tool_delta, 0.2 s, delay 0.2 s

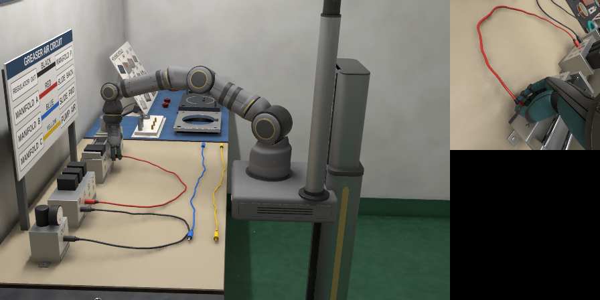R -352 686 1744, -5 90 42, 5 43 -90, 6, tips 16 34 102, 22 52 106, 4 53 105. Base. Camera 1558, 1 35 93, 100 -3 0

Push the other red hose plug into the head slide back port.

R505500500501499502494t500517492i496486495m501486494 B500500500
